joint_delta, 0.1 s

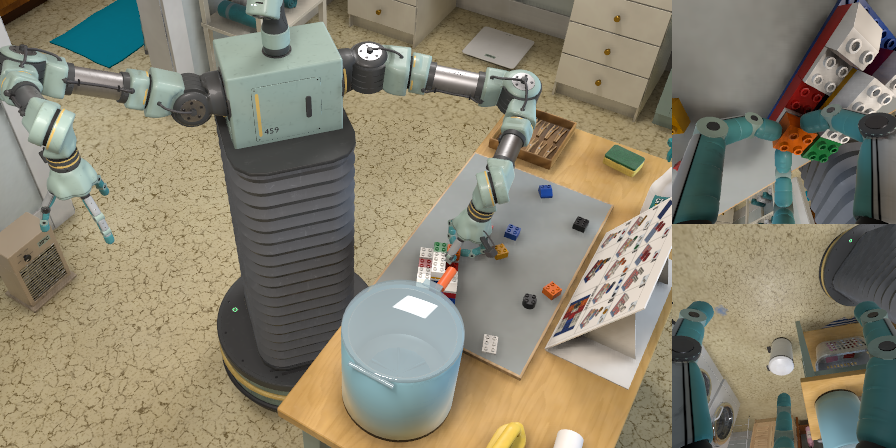R joints 7 114 8 109 -102 118 71, 320 -477 339, 0 0 -100, 0 100 0, 142, tips 0 -82 147, 71 41 147, -71 41 147. L joints 79 68 -94 108 -112 88 -43, 407 335 52, -9 -21 -97, 57 -81 12, 25, tips 0 26 132, 9 -6 132, -22 -13 132. Torso joints 404. Base. Camera 1474 -262 1426, -66 18 -73, 28 96 -1

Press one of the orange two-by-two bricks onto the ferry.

R498501501499501499500500 L498498498498498499501485t500496498i499501499m504505497 B500500500
